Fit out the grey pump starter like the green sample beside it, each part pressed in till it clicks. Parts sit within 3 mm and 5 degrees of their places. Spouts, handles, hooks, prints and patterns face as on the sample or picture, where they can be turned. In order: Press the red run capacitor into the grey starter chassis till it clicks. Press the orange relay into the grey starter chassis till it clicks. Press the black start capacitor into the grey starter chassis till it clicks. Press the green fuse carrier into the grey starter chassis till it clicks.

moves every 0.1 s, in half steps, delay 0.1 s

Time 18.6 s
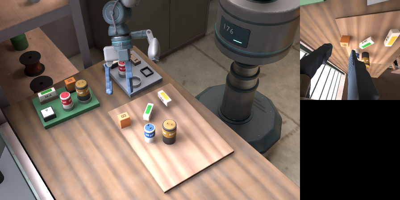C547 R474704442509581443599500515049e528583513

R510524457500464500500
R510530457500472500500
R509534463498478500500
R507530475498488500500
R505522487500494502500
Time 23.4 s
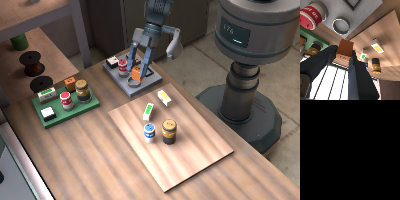C547 R484709469468580450584500446034e537569519

R515508552500536500500
R514510554500536500500
R514516556502532500500
R516524556502526500500
R512530543500516502500
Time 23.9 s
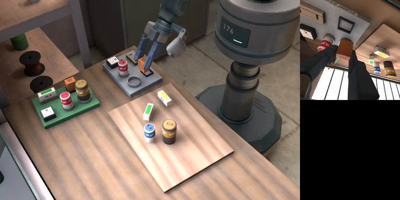C547 R488712483454580462563500422034e538568519

R508528522500508502500
R503518507
hold
R502498500
hold
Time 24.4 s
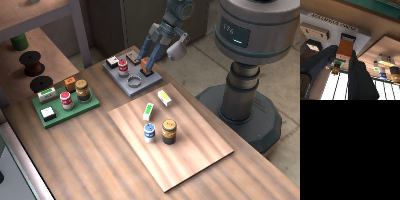C547 R489718489451580466557500418034e534572518

hold
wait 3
R502502500500500498500
R502506500502500498500
R502508500
R502510500
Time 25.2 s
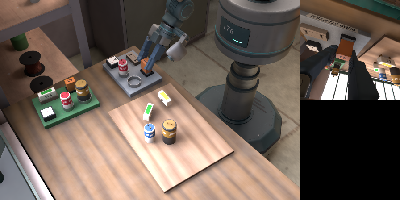C547 R489719489451581467557501418034e534573518

R502516500
R502524500
R498532498
R498540498498498498500
R498540498
